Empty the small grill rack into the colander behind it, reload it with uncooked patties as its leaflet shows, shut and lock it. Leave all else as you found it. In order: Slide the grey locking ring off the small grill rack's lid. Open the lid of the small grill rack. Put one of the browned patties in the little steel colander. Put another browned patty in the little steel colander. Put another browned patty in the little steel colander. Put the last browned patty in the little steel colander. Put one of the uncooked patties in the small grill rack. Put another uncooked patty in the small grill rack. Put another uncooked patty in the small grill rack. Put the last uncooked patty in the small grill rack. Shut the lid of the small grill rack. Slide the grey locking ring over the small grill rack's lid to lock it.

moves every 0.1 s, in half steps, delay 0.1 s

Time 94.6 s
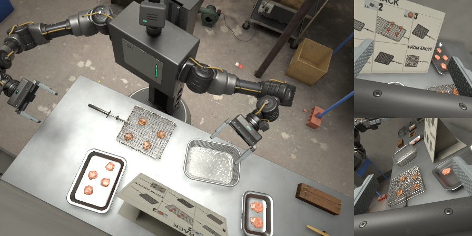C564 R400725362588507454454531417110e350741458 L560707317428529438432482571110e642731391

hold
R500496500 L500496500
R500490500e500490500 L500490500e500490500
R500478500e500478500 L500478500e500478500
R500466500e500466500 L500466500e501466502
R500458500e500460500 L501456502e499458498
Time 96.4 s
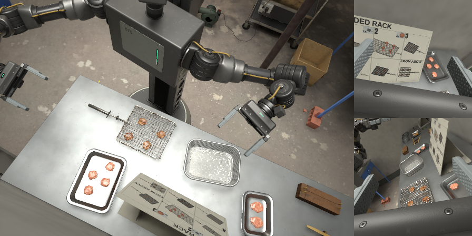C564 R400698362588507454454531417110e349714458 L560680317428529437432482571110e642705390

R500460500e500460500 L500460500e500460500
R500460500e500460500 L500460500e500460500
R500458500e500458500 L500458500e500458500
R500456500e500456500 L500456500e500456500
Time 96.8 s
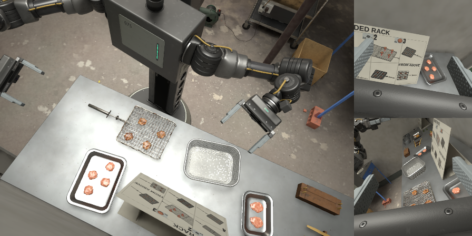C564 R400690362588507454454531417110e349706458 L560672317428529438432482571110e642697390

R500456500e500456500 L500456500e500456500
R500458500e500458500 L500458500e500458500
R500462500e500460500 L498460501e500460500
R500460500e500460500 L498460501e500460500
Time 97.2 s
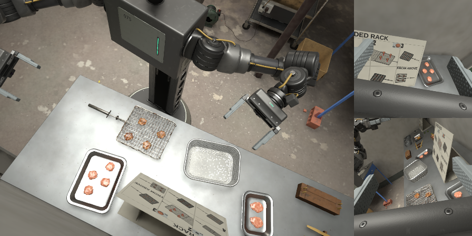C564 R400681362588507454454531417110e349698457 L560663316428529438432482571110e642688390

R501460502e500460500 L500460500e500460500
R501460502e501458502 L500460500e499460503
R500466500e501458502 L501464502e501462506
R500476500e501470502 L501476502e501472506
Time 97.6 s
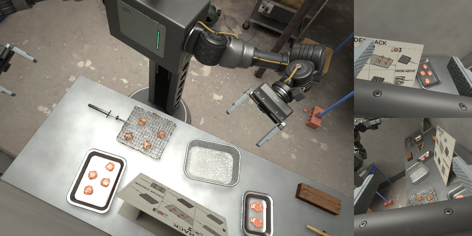C564 R400673362588507454454531417110e349690458 L560655316428529438432482571110e642680390

R498488501 L500486500e501484506
Le500496500
hold
hold
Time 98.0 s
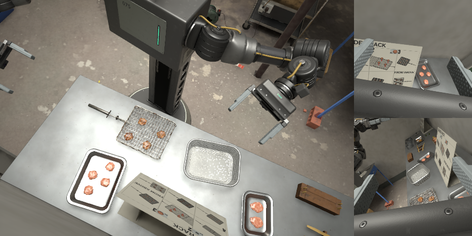C564 R400670362588507454454531417110e350686458 L560652317428529437432482571110e642676391

hold
hold
B499500505
L500500500 B496500517
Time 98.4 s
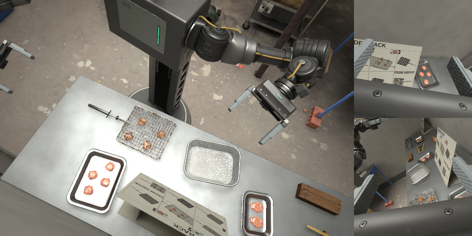C564 R400670362588507454454531417110e350686458 L560652317428529437432482571110e642676391

B492500532
R506496499 L508500503 B488500546
B485499558
B483499568
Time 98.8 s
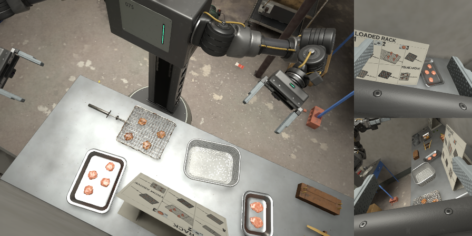C564 R412670355593507463463531413110e351686448 L576652326434529430425482563110e649676405

R503500501 L503498503 B482499573
R500500500 B482499574
B482499572
B483499566
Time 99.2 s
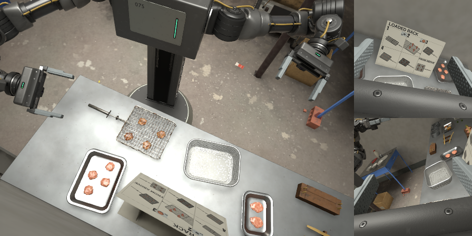C564 R439670344598507484483531407110e360686422 L606652351451529418413482546110e659676443

B485499559
B489499547
B492499534
R495502498 L493500494 B495500518
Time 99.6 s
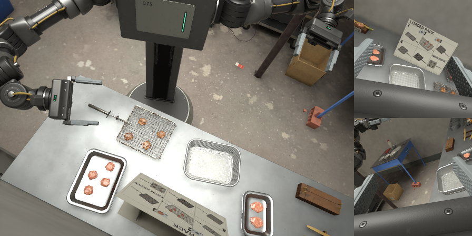C564 R460670340600507499497531405110e371686402 L623652373464529411407482532110e662676476

hold
hold
R496500500
hold
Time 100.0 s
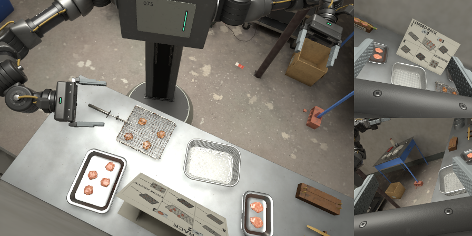C564 R463670340600507502500531405110e373686399 L625652377466529410406482529110e662676482

hold
hold
R500500500
hold
L499500498
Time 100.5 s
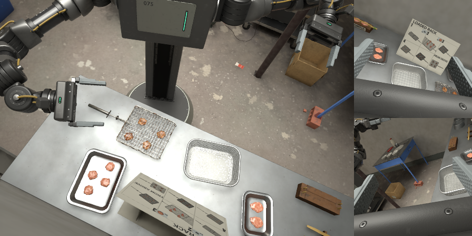C564 R463670340600507502500531405110e373686400 L626652377466529410406482529110e662676482

hold
hold
R498542516498504510500 L487534480505504496494
R498582531497508519500 L471570458511508491487
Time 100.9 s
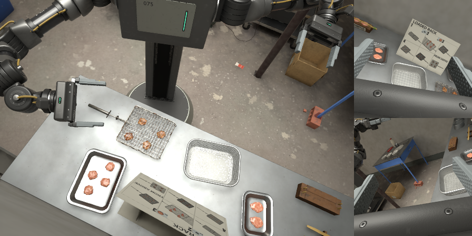C564 R463670340600507502500531405110e373686400 L626652377466529410406482529110e662676482

R496608541497510523500 L460592443514510487500
R494610542495508524500 L459594441513510485491
R494612542495508524500 L460594443511510486500
R497610543495508524497 L463594444514510487493
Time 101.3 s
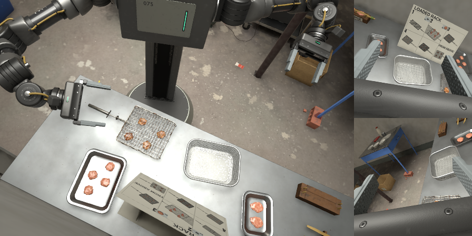C564 R462688347598520496490528405110e368689408 L619667367464538415407487534091e664674475

R497608543495510524500 L465592445514510487500e516486427
R495606544495510524491 L465592443514510487494e513490420
R494608542496510526500 L463594444512510488500
R494608542496510526491 L463594444514510487493
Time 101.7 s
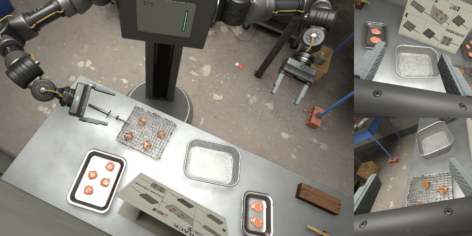C564 R462710355593536489480522405101e363693417 L612686356462549422409491539078e668672461

R495608544496508526500 L463592444514510487500
R496608545495508524485 L465592443513510485494
R497606543495510524500 L465592443513510485500
R495606544496510526482 L463592444512510488493
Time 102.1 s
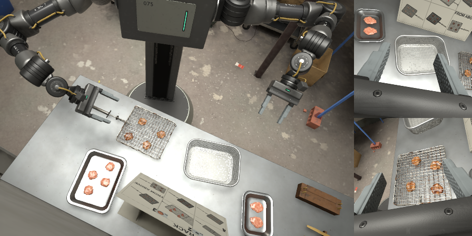C564 R461731363585550482471515406078e361697424 L605704345461559430411495545065e669669443

R495604544496510526500 L463592444512510488500
R494606546496510526479 L465594443514510487494
R496604545496512526500 L465592443514510487500
R495598544496510526500 L467584449512508488500
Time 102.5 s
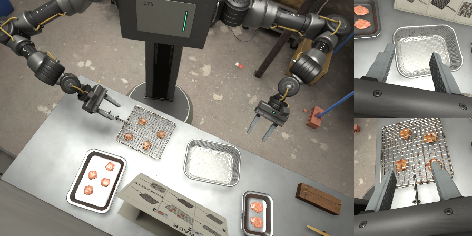C564 R460752372573563475462507408046e361703429 L597722334462569438414498551052e666669423

R498564529496506517500 L478556468508506492500
L492522486
R499502503
hold
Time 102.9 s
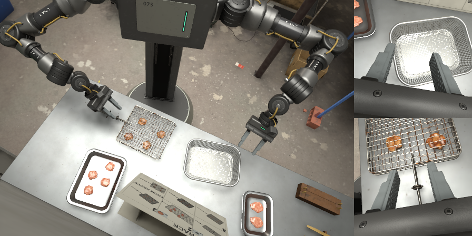C564 R459765378564570470458500409042e363709432 L593734327463574444417500555052e661672410

hold
hold
hold
R499500498
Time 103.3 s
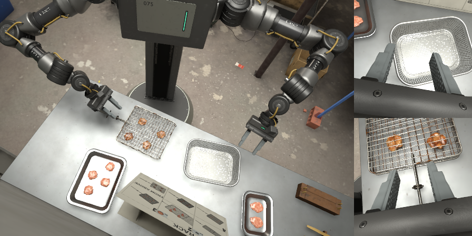C564 R459765378564570470458500409042e363709432 L593734327463574444416500555052e661672410

L500498500
hold
hold
hold
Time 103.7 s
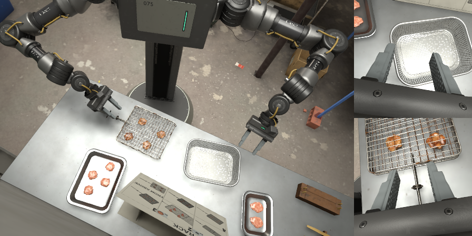C564 R459765378564570470458500409042e363709432 L593734327463574444416500555052e661672410

hold
R499538503
R498574505e512530512
R499586507 Le499494498
R499570503
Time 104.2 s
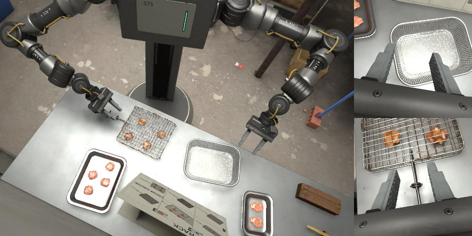C564 R459772378564571470458500409042e364712434 L593734327463574444416500555052e661672410

R498542501
R500518500
R500502500
R500500500501500502476
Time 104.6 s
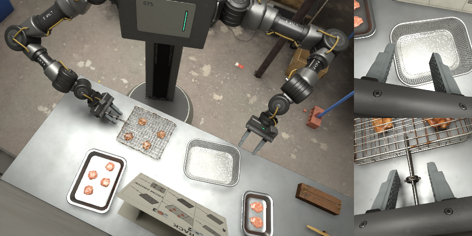C564 R459781378564570470458500409042e366716435 L593734327463574444416500555052e661671410

hold
R500498500500500500500
hold
hold
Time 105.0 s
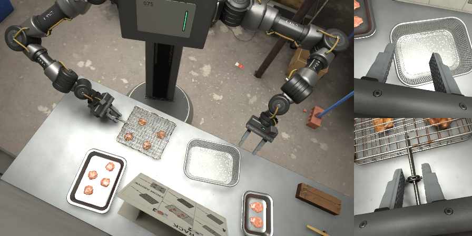C564 R459781378564571470458500409025e366716435 L593734327463574444416500555052e661671410

hold
hold
R500500500500500500490
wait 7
R501498502
hold
hold
hold
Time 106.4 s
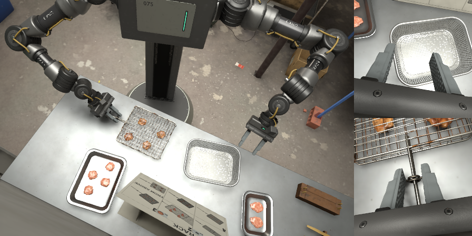C564 R459781378564571470458500409025e366716435 L593734327463574444416500555052e661671410

R496502502
R492502506
R481502511
R471502515 L498500501
R466502517
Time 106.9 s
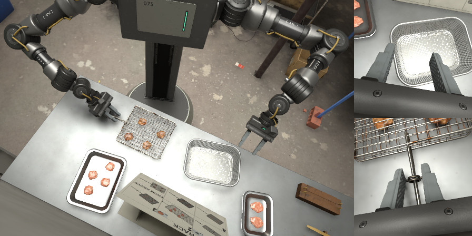C564 R457781379564571470458500409025e365715436 L593734327463574444416500555052e661671410

R466502517
R464502518
R464502518
R462500519
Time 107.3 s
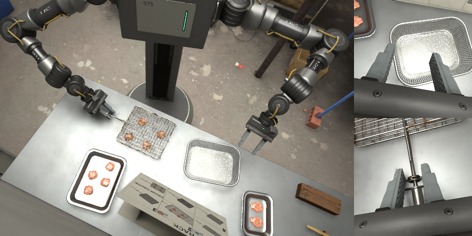C564 R450781383564570470458500409025e361711441 L593734327463574444416500555052e661671410

R462500519
R465500515
R471498513
R482498508
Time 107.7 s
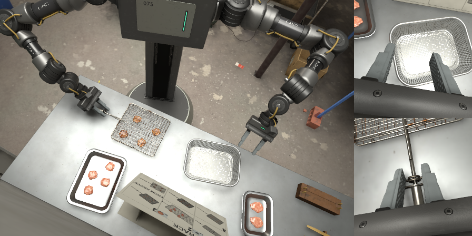C564 R443781386564570470458500409025e358706446 L593734327463574444416500555052e661671410

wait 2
R500500500
hold
R500500500500500500515
R500500500500500500510
hold
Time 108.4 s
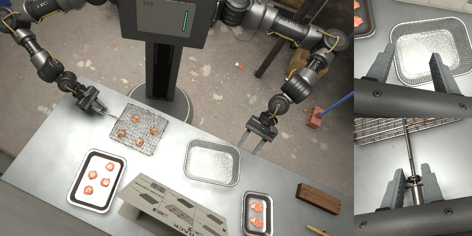C564 R442781387564570470458500409025e357704447 L593734327463574444416500555052e661671410

hold
hold
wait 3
R507500497506500515500
R517502493512500528500
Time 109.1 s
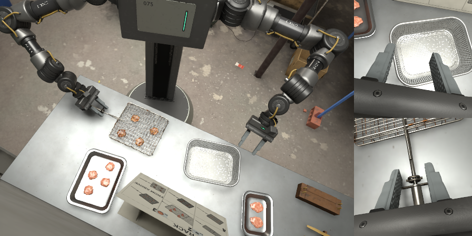C564 R442781387564571470458500409035e357704447 L593734327463574444416500555052e661671410

R521500489515498535500
R519500489517498534497
R516500491518498536500
R512502493516498537500
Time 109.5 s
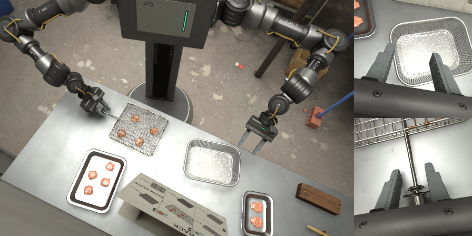C564 R445782385549584477458500409035e361708435 L593734327463574444416500555052e661671410

R508502494516498537497
R506502498516500537500e564494381
R504502498517500539497e569478374
R499502498517498539500e575468376
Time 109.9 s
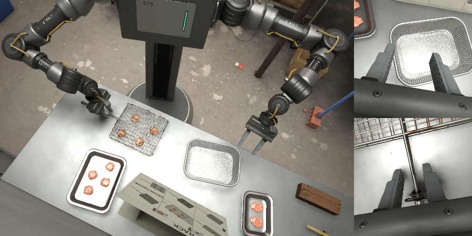C564 R447782384531594486459500409029e371710415 L593734327463574444416500555052e661671410

R499502498519498538497e582464384
R498500501517500534500e580450393
R496498502510500524497
hold
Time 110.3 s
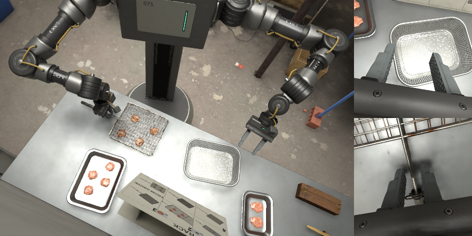C564 R447782383505600498460500408023e386703393 L593734327463574444416500555052e661671410

R499500503502500504497
R498500501
R498500501500500500497
hold
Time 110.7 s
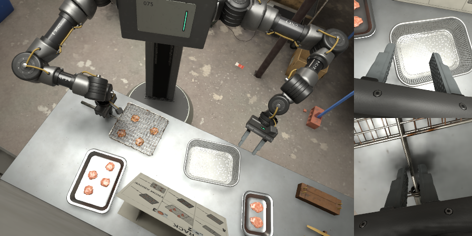C564 R447782384500600500460500408017e389701389 L593734327463574444416500555052e661671410

R500500500500500500497
hold
R500500500500500500497
hold
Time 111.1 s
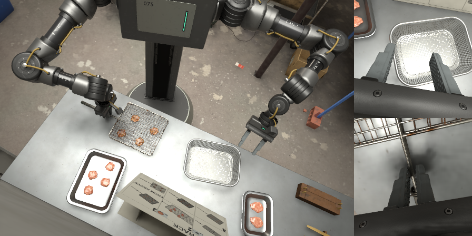C564 R447782384500600500460500408011e389701389 L593734327463574444416500555052e661671410

R500500500500500500497
hold
hold
hold
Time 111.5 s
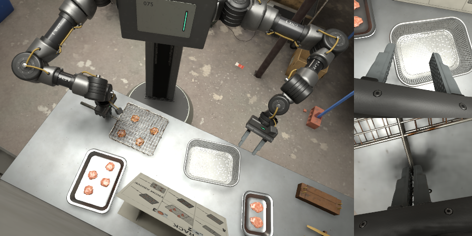C564 R447782384500600500460500409004e389701389 L593734327463574444416500555052e661671410

hold
R506456498498500494509e491444484
R511410495495498489500e483390475
R520380491493498483500e481356476
R529382492495500483509e488358483
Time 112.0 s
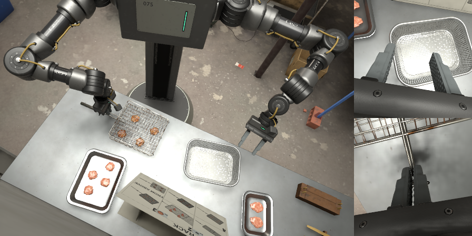C564 R448771383504600498460499408005e388691387 L593734327463574444416500555052e661671410

R539384485495500483500e503360486 Le500502500
R548388479493500483500e509380492
R559392474493500483500e515404494
R567398473493500483509
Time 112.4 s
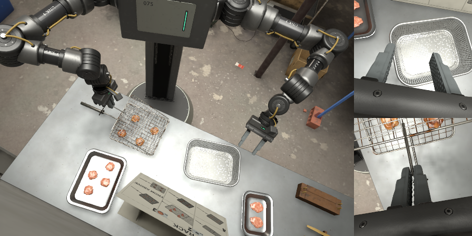C564 R456750380515599493460500408005e388665384 L593734327463574444416500555052e661671410

R573406468493500483500
R579414466493500483500
R588422462493500483500
R594430459494500485500
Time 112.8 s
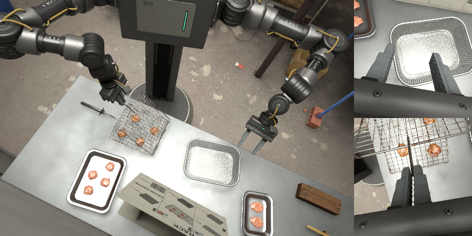C564 R470731374525596489460500408005e393652382 L593734327463574444416500555052e661672410

R599440457493500483500
R605448455493500483500
R606462454493500483500
R610470452493500483500
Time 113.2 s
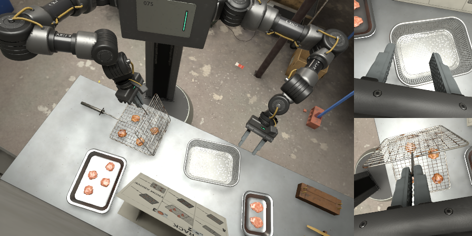C564 R489720365535593485460500408005e404646377 L593734327463574444416500555052e661672410

R612482451493500483500
R612492451493500483500
R612502451493500483500
R612512451493500483500
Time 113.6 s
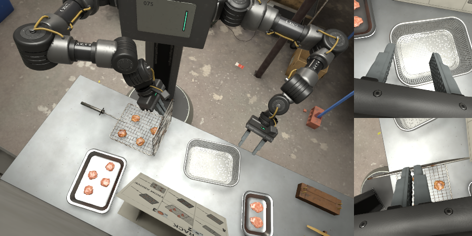C564 R511717356544588481460500408005e418648371 L593734327463574444416500555052e661672410

R610522452493500483500
R608532453493500483500
R605542455493500483500
R598550455493500483500
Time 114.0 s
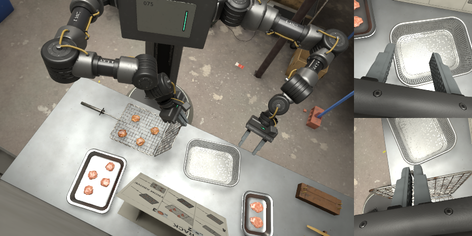C564 R533721346553582477460500408005e433656366 L593734327463574444416500555052e661672410

R593560458493500483500e560568493 Le500502500
R587568460490502482500e556574498
R583578464491502484500 Le499494498
R575586467493502483500
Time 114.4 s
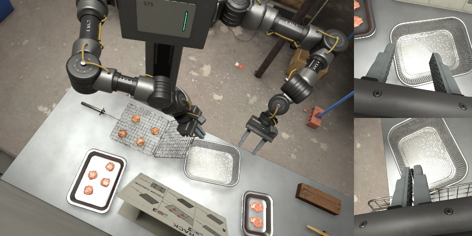C564 R551733338562574473460500408005e446669365 L593734327463574444416500555052e661672410

R567592469493500483500
R558594473493500483500
R540574481493500488500
R522548490
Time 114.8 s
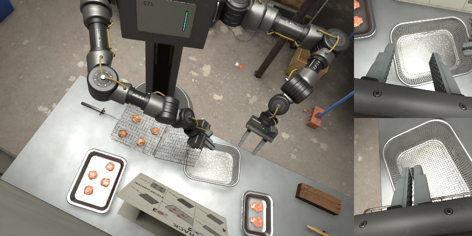C564 R564750333569566471460501408005e456686367 L593734327463574444416500555052e661671410

R507524497
R500510500499500498500
hold
hold
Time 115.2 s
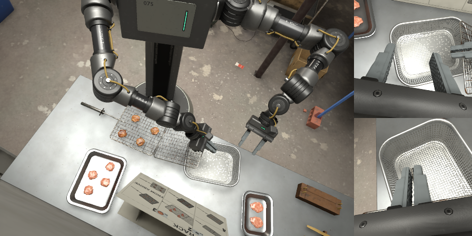C564 R566754332570564469460500408005e459692369 L593734327463574444416500555052e661671410

hold
R500502500500500500515
hold
hold
hold
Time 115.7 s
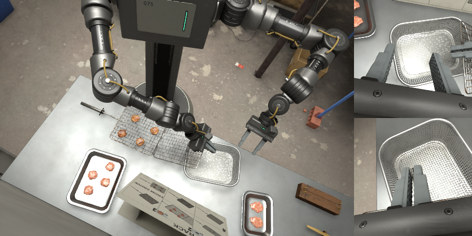C564 R566754332571564469460500408006e459692369 L593734327463574444416500555052e661671410

hold
hold
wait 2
R478462510
R454428520501500502503 L492502501
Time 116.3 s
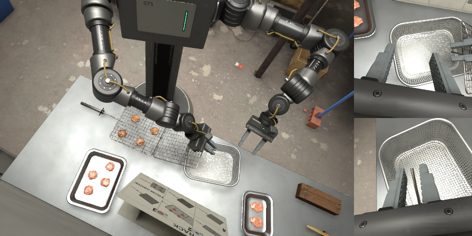C564 R566754332571564470460500408020e459692369 L593734327463574444416500555052e661671410

R422428532 L456512508500504500500
R403460542501500502505 L414524518500506500500
R391490545 L392532523498508501500
R389504546501500502500 L385534522498508501500
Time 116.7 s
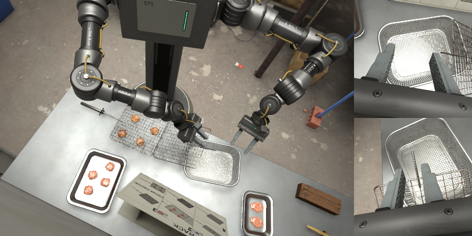C564 R551743338570565469460500408025e444685366 L583737329461574445418500557052e659672405

R390512548 L388534523498510501500
R391514550503500501505 L387534525498510501500
R389514550503500501500 L387536525498510501500e438530422
R388512549502500504500e394496533 L386534523498508501500e433534422
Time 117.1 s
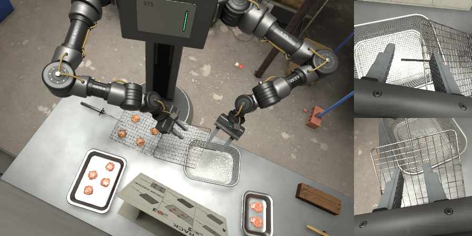C564 R530745347569565469460500409030e422686369 L561744333458573447422500562052e651678391

R388512549e395494539 L388534523499508503500e428538429
R390512548501498502505 L390536524499508503500e421542434
R393512549503498501500 L390538524498510501500e416542436
R393514549 L390538522498510501500e410546443
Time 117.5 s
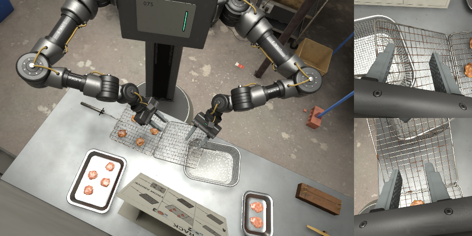C564 R508747357568566470460500408035e401686377 L539751338454572449425500567052e636685377

R390514548502500504500 L389540524498510501500e409550450
R390512548502500504505 L390540524498508501500e407552457
R392510547 L390542524499508503500e404552465
R394512548 L392542523499508503500
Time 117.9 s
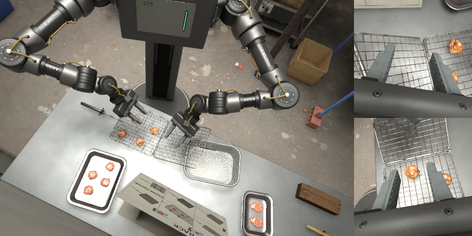C564 R487749366567568470460500408040e382686391 L517759342450572451430500571052e618694367

R393512549501500502500 L392544523498508501500
R392512547501500502505 L392540523498508501500
R392512547 L390538524499510503500
R392512547503500501500 L398532522499510503500
